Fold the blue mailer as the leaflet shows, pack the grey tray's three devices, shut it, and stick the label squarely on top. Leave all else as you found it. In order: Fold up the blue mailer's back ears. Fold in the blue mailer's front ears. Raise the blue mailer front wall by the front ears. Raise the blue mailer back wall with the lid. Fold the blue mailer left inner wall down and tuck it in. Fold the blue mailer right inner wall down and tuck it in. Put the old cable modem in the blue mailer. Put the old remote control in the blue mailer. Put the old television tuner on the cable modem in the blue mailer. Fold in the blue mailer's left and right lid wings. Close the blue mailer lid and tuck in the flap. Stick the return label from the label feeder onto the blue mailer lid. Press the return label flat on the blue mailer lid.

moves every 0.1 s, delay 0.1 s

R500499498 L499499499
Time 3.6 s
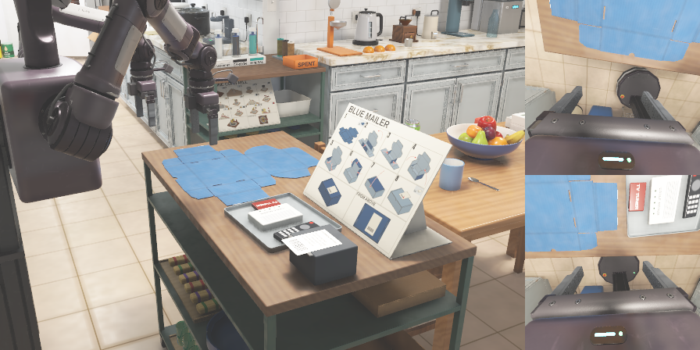C523 R462621611500600500549500413110e442520537 L410627670500600500549500413110e338538663

R500498498 L499497499
R500494499e501496502 L500493498e502494500
R499488499e501490503 L500488498e503488501
R499483498e501484503 L499484498e503483501
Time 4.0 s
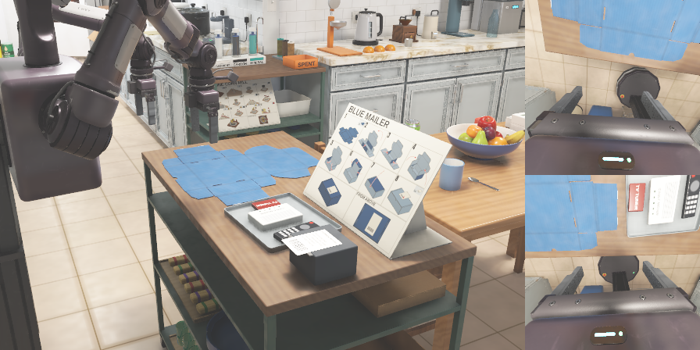C523 R462619612500600500549500413110e442519537 L410624671500600500549499413110e337537663

R499479498e500481502 L499479498e502480500
R500475499e499480501 L499474499e502478499
R500474499e499480501 L500474499e502478499
R499477498e500481501 L500477498e502479500
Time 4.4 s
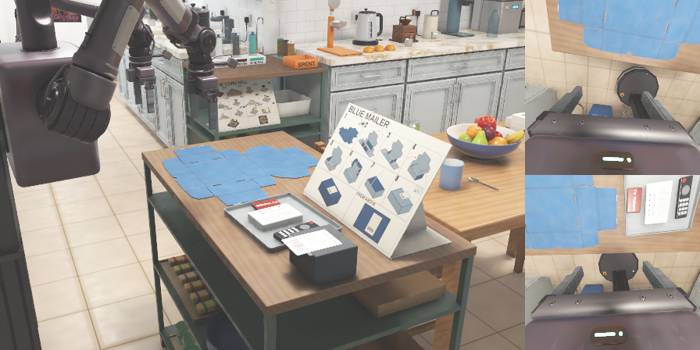C523 R462609612500600500549500413110e442511537 L410615671500600500549499413110e337529662

R499480498e501482502 L499480498e502480500
R500482498e501482503 L499481499e502480501
R500481498e501481503 L499480499e503480501
R499479498e501481502 L499479498e502479501
